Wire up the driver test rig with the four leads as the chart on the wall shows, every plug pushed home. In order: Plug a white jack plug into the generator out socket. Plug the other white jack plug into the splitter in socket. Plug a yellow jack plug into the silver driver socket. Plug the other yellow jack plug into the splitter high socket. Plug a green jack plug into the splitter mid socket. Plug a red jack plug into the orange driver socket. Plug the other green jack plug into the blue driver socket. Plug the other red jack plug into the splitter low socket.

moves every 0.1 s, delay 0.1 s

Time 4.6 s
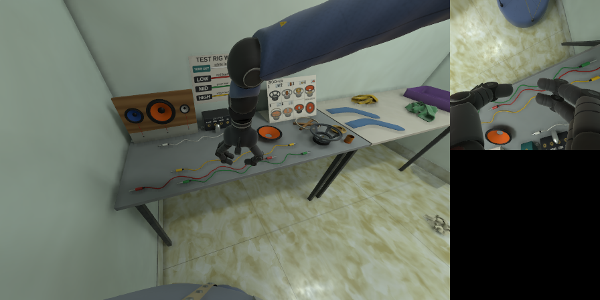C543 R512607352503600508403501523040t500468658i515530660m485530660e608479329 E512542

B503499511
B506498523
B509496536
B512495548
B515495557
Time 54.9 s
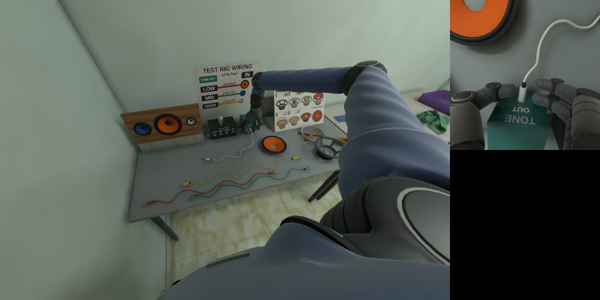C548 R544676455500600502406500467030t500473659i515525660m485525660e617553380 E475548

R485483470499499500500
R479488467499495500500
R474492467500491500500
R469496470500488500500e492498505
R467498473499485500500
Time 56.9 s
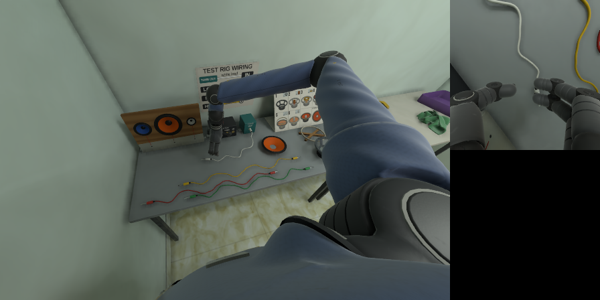C548 R481676405497600499490498401029t500474659i515524660m485525660e584552394 E475548

R481516487500486501500
R487513491500490501500
R492508494500494500500
R496503497500497500500
hold
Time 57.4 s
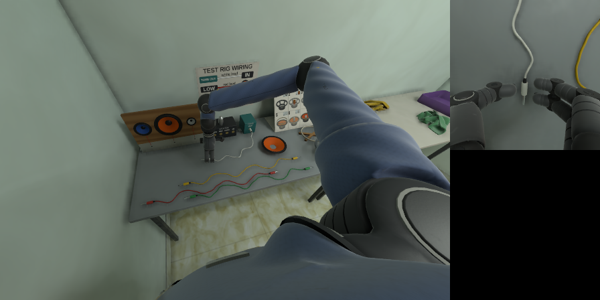C548 R475682401497600497507498400029t500474659i515524660m485525660e577556396 E475548

hold
R499501499501498500500
R498505499501495501500
R498508499501494501500
R498510499500494500500
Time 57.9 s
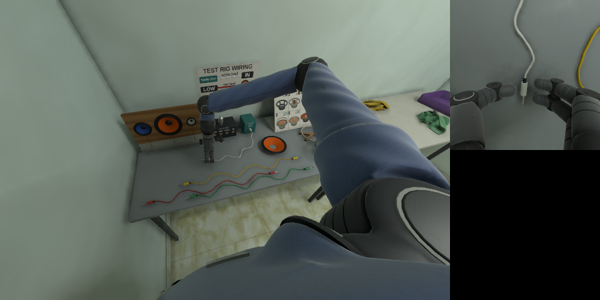C548 R475684401496600498512498401029t500474659i515524660m485525660e577557396 E475548

R499510498500496500500e495503501
R499509498e499505500
R500506499e499505500
R500504499e499504500
Re499503500
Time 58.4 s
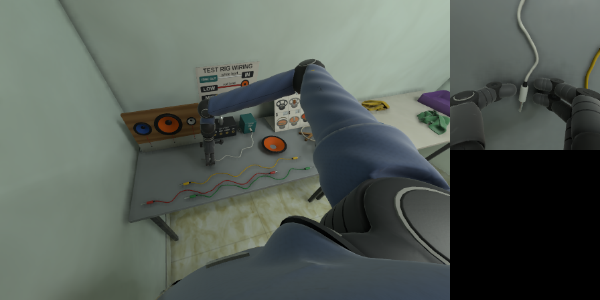C548 R474689401497600498516498401029t500474659i515524660m485525660e575558396 E475548

hold
Ri500501501
hold
Rt500504500i500497501m500496500
R500501499t500505500i500496501m500495500
Rm500495500
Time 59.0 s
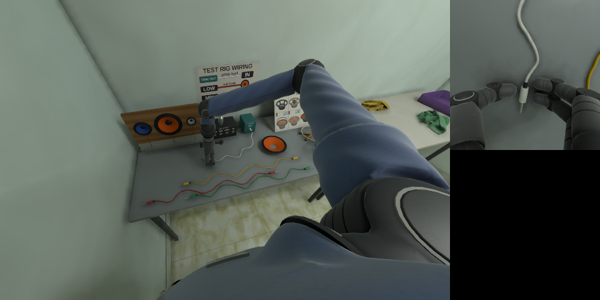C548 R474689401497600498516499401025t500475659i515523660m485523660e575558396 E475548

R500501499t500503500i500496501m500495500
Rt500503500i500496501m500495500
Ri500496501m500495500
Rt500503501i500496501m500495500
R500502499t500503501i500496501m500495500
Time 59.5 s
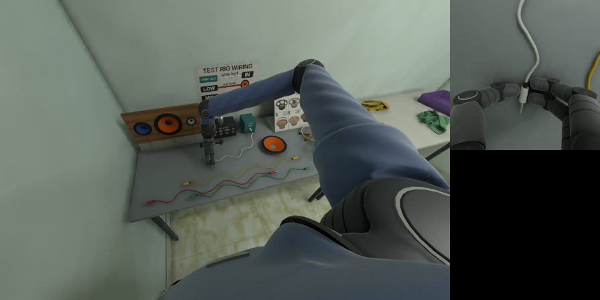C548 R474689401496600498516499401013t500481658i515517659m485515660e575558396 E475548

Rt500504500i500496501m500495500
R500501498t500499500i500496501m500499500
Ri500496500m500501499
Rt500499500i500501500m500499499
Rt500507497i500496498m500493497
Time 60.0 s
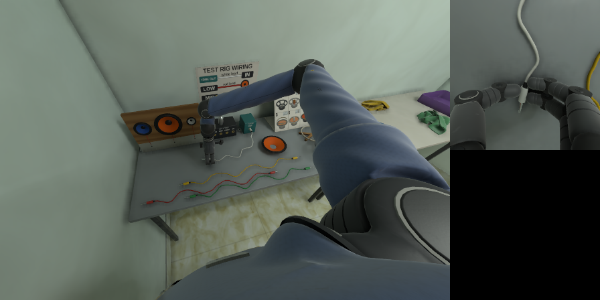C548 R474689401496600498516499401009t500481658i515512659m485514660e575558396 E475548

Rt500514493i500491495m500487494
R500501499t500519489i500486492m500484491
R500501499i500486493
Rm500484491
hold
